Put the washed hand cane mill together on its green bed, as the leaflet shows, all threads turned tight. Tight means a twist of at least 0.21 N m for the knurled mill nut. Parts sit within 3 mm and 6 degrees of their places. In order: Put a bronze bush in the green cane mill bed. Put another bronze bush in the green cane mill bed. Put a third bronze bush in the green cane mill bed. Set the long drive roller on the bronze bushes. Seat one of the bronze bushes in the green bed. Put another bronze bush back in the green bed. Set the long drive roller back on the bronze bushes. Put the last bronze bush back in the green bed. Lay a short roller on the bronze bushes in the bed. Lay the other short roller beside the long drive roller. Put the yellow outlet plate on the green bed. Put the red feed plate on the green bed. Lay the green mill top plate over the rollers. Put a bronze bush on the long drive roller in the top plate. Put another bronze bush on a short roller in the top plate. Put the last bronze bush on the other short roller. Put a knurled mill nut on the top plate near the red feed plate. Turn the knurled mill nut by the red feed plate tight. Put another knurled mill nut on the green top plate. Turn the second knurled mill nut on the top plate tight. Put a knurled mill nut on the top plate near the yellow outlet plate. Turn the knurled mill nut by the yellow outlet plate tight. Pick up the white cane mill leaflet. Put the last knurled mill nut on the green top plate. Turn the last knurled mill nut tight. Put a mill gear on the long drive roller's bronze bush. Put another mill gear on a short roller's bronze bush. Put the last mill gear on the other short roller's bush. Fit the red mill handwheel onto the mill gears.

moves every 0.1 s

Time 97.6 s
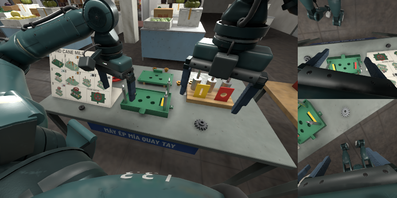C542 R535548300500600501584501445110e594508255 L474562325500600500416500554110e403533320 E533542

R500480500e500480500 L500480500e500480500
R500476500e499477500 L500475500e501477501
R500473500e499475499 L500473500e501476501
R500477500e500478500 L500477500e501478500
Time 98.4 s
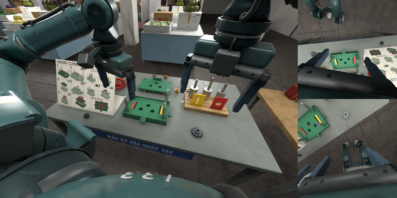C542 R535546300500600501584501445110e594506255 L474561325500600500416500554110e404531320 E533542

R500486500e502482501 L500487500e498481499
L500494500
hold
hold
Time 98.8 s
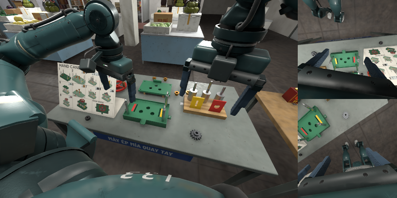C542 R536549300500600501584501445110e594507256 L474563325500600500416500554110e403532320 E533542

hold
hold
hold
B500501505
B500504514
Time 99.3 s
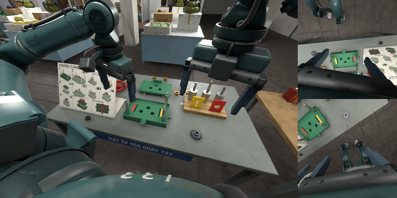C542 R535548300500600501584501445110e594507256 L474563325500600500416500554110e403532320 E533542

L499500500 B499507525
B499510534
B498512544
B498514552
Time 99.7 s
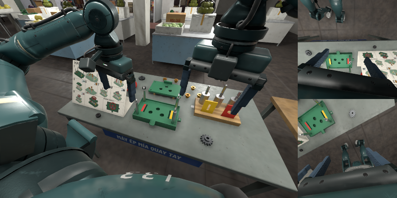C542 R535548300500600501584501445110e594507256 L474563325500600500416500554110e403532320 E533542

B498516559
B498517565
B497519572
B496521576
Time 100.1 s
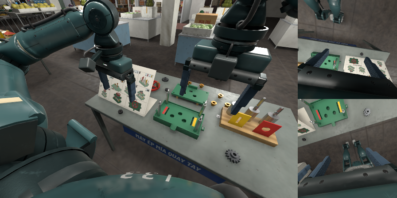C542 R535548300500600501584501445110e594507255 L474563325500600500416500554110e403532320 E533542

B496521578
B497521579
B497521579
B497521579
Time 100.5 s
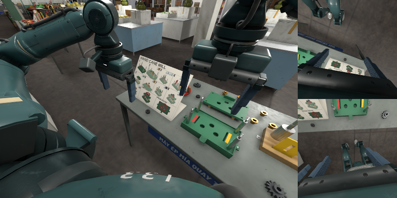C542 R535548300500600501584501445110e594507256 L474563325500600500416500554110e403532320 E533542

B496521578
B497520574
B497519568
B497517563
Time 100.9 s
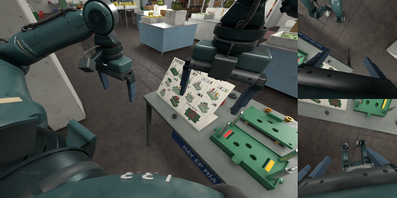C542 R535548300500600501584500445110e594507256 L474563325500600500416500554110e403532320 E533542

B498515555
B499512547
B499510539
B499508529
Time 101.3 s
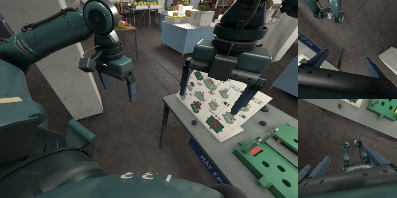C542 R536548300500600501584500445110e594507255 L474563325500600500416500554110e403532320 E533542

B499505519
B500503510
B501500505
B505497510
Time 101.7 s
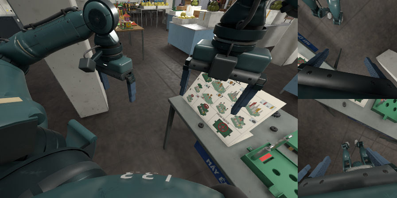C542 R536548300500600501584500445110e595507256 L474563325500600500416500554110e403532320 E533542

B509495521
B513493532
B517491541
B521490549
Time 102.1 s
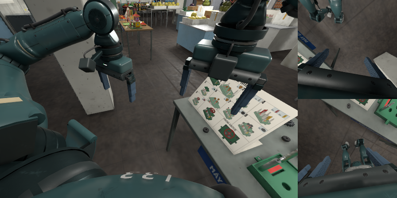C542 R536548300500600501584501445110e595507256 L474563325500600500416500554110e403532320 E533542

B524488557
B527487564
B530486570
B532485575
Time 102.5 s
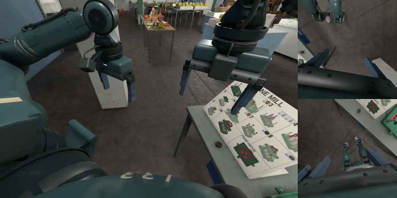C542 R535548300500600501584501445110e594507256 L474563325500600500416500554110e403532320 E533542

B533484578
B534484579
B534485580
B534485580
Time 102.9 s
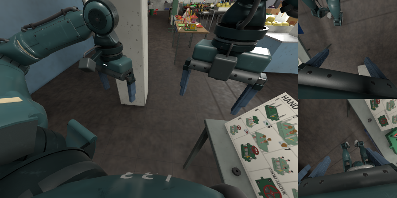C542 R535548300500600501584501445110e594507256 L474563325500600500416500554110e403532320 E533542

B533485577
B532485574
B530486569
B527487564
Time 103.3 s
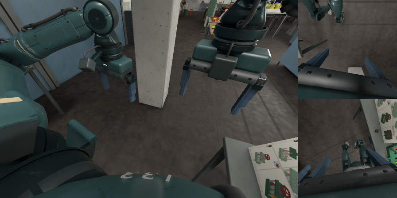C542 R535548300500600501584501445110e594507256 L474563325500600500416500554110e403532320 E533542

B524488558
B521489551
B517491542
B513493532
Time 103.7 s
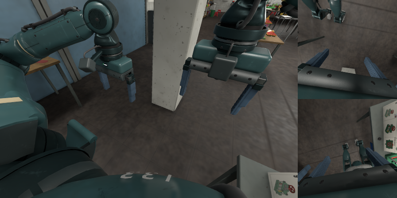C542 R535548300500600501584501445110e594507255 L474563325500600500416500554110e403532320 E533542

B509495522
B505497512
hold
hold
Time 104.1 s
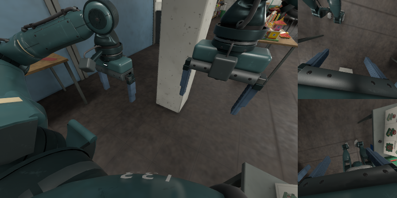C542 R535548300500600501584501445110e594507256 L474563325500600500416500554110e403532320 E533542

hold
hold
hold
E495500
E478500
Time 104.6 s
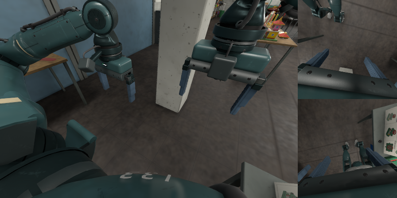C542 R535548301500600501584501446110e594507257 L473563324500600500416500554110e402532319 E533542

E451500
E420499
E390499
E366499
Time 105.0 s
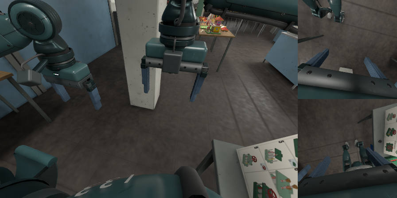C542 R507548308500600501598501479110e578507287 L441563309500600500402500521110e377532280 E513542

E348499
E340499
E341499
E350499
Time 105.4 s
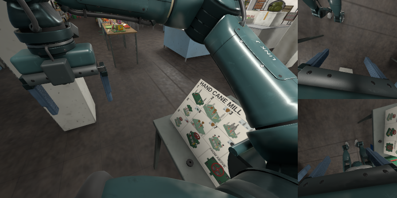C542 R455548295499600500589501545110e523507323 L403563254500600500411500455110e371532190 E473541

E368499
E394499
E426500
hold
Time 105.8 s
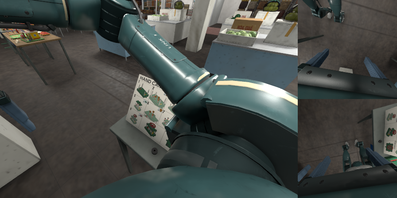C542 R431548270499600500563501578110e482507324 L400563211500600500437500422110e397532140 E449541

hold
hold
hold
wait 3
Re498504500
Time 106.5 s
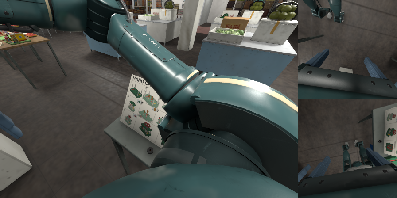C542 R428548266499600500558501581110e476507322 L401563205500600500442500419110e403532134 E446541

Re492517502
Re487527502
Re485530499
Re485533497
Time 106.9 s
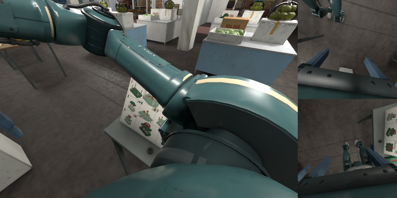C542 R428549266499600500558501581110e471517323 L401563205500600500442500419110e403532134 E446541

Re486532495
R500500500e489524494
hold
hold
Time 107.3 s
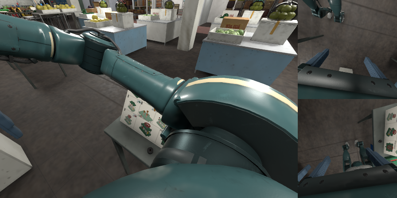C542 R428549266499600500558501581110e467527321 L401563205500600500442500419110e403532134 E446541

hold
R507500507500504500483e508495509
R515500517499510499460e519490521
R526500530498518499461e537479534
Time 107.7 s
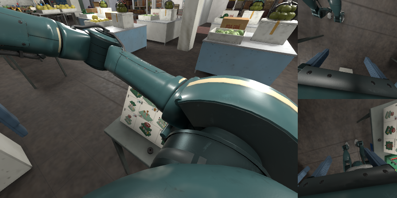C542 R431549269500600499564501577096e471525326 L401563205500600500442500419110e403532134 E446541

R535500539498524498460e554470541
R541499545497528498500e567468540
R541499545497529498500e570477534
R541500546496530499500e570494530
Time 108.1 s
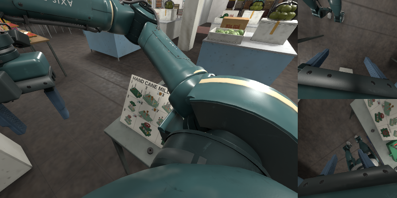C542 R448549287500600495589502546060e497513342 L401563205500600500442500419110e403532134 E446541

R541500546496529499500
R541500547497529499500
R540499546497529498500
R540499546497529499500
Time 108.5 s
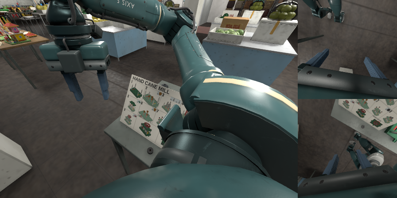C542 R465549307498599489600502503056e526519351 L401563205500600500442500419110e403532134 E446541

R541499547497529499500
R541500548497529500500
R540500547498529500500
R539500548498529501500
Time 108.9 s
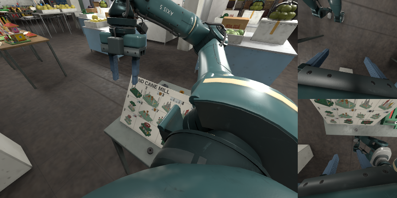C542 R483549328492599486592502460056e553529350 L401563205500600500442500419110e403532134 E446541

R539499548498529502500
R539499548498529502500
R540500549498529501500
R540502550498530501500
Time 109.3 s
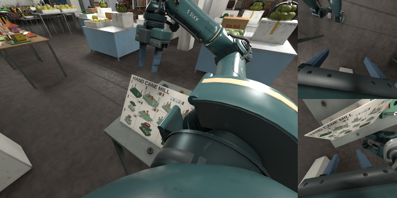C542 R501548348483598487566502425056e570537342 L401563205500600500442500419110e403532134 E446541

R539505549498530502500
R538512548499531503500
R536521547500531503500
R533531544500531503500
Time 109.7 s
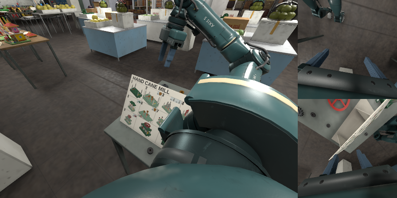C542 R517554369474596494526501403056e581542334 L401563205500600500442500419110e403532134 E446541

R531538540500531503500
R528542537501530503500
R527545536501530503500
R527546536501529503500e510506487
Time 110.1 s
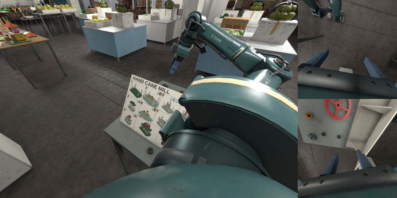C542 R530572385470595507480500402056e590544325 L401563205500600500442500419110e403532134 E446541

R528546536502529503500e507507490
R529547537502530502500
R528545536502529502500
R529545536503529502500
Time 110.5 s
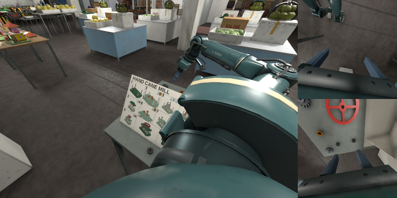C542 R543592400472594521440500420056e592546322 L401563205500600500442500419110e403532134 E446541

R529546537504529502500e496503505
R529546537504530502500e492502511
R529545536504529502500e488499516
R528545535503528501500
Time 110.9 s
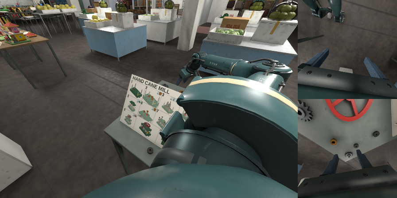C542 R556611415481592535412500453056e589546326 L401563205500600500442500419110e403532134 E446541

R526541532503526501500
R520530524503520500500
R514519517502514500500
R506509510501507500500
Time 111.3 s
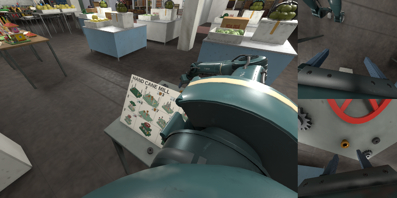C542 R565625425492590542402499482056e580545335 L401563205500600500442500419110e403532134 E446541

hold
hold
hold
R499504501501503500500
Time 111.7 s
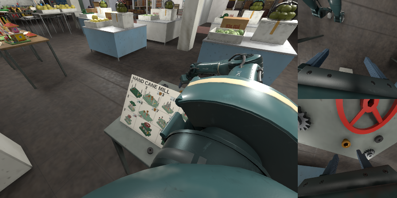C542 R566626427493590543401500484056e579544336 L401563205500600500442500419110e403532134 E446541

R499510501501507500500
R499517502500511499500
R499521503500515499500
R500522504500514500500
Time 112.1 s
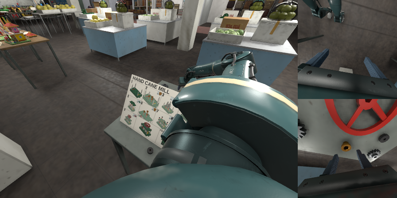C542 R565631427499590544400500496056e574544340 L401563205500600500442500419110e403532134 E446541

R500520503500510500500
R500516503500505500500
R501512503500502500500e487507506
R501507502e494506502
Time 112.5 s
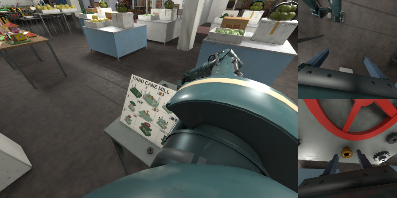C542 R565639429504590544400500509056e566545345 L401563205500600500442500419110e403532134 E446541

hold
hold
R499499500500500500460
R499500500500500500460
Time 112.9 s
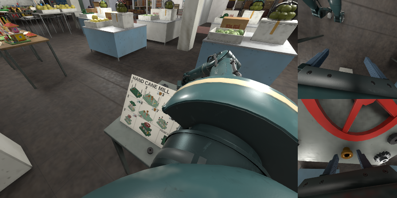C542 R565640429504590544400500510052e566545345 L401563205500600500442500419110e403532134 E446541

R500500500500500500460
R500500500500500500460
R500500500500500500465
hold
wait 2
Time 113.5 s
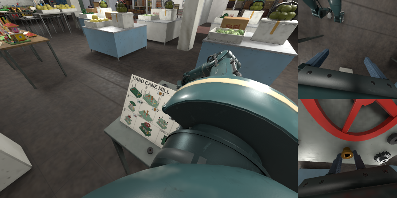C542 R565640429504590544400500510035e566545345 L401563205500600500442500419110e403532134 E446541

R500490500
R500479500
R500463500
R499450500e528492482
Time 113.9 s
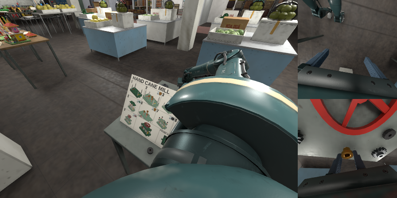C542 R565631429504590544400500510035e572543341 L401563205500600500442500419110e403532134 E446541

R500442501e526492481 Le501498499
R500440501
R500442500
R499447500
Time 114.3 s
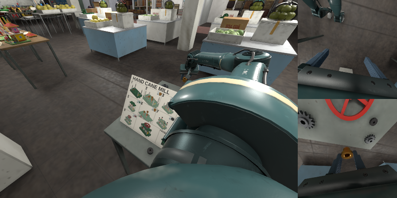C542 R565606429504590544400500510035e581541334 L401563205500600500442500419110e403532134 E446541

R500461500
R500474501
R500488501
hold
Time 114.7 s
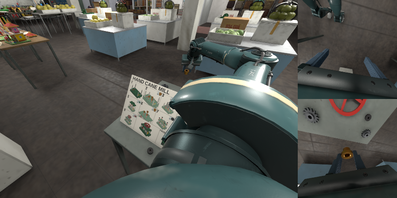C542 R565594429504590543400500510035e583541333 L401563205500600500442500419110e403532134 E446541

R499500500
hold
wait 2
B497500500
B489500500
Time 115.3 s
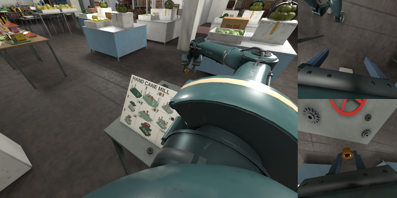C542 R565594429504590543400500510035e583541333 L402563205500600500442500419110e403532134 E446541

B478500500
B467500500
B457500500
B449500500
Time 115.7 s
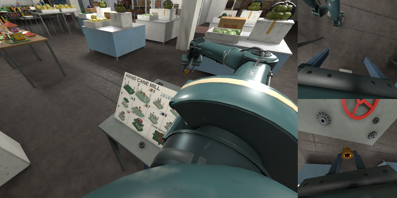C542 R565594429504590543400500510035e581541334 L401563205500600500442500419110e401532135 E446541

B441500500
B437500499
B435500499
B436500500
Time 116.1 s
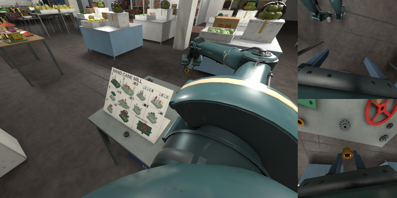C542 R565594429504590544401500510035e582541333 L401563205500600500442500419110e403532134 E446541

B437500500
B440500500
B445500500
B453500500
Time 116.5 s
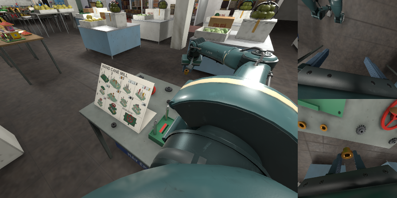C542 R565594429504590544400500510035e580541335 L401563205500600500442500419110e401532136 E446541

B462500500
B473500500
B484500500
hold
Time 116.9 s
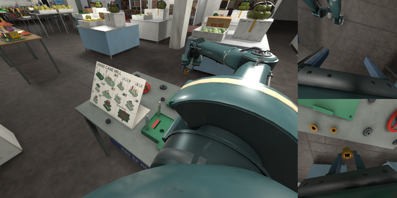C542 R565594429504590544400500510035e582541333 L401563205500600500442500419110e403532134 E446541

hold
R495503493500495500500 B500500500
R492505483500488500500
R489508470500479500500
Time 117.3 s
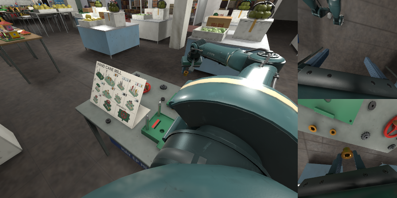C542 R563596424499590544400500498035e585541330 L401563205500600500442500419110e403532134 E446541

R484512460500472500500
R480514455499469500500e523504469
R479514453499467501500e520506470
R479514452499466501500e517508471
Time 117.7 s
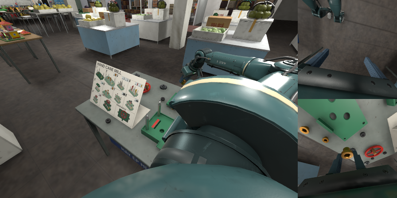C542 R554601405479590539412500453035e595542317 L401563205500600500442500419110e403532134 E446541

R480514451500466501500e514507474
R479514451500466501500e511507477
R480515451499466500500e509508479
R480514451499466500500
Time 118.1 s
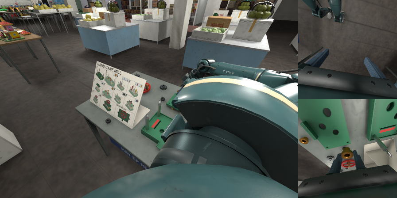C542 R546608384463590524446500416035e600545307 L401563205500600500442500419110e403532134 E446541

R481515450500466501500
R482515450500467501500e505506485
R482514450499466500500e503504491
R482513450499466500500e502502494
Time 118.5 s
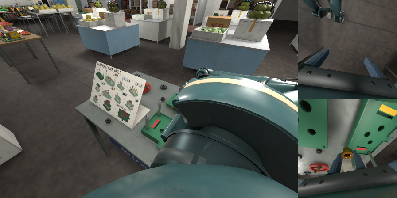C542 R538614362457590503494500400035e603547301 L401563205500600500442500419110e403532134 E446541

R483514450500467500500e501501496
R485514453500469500500e500501499
R487513457499471500500e499498504
R491514472499480500500e498499507
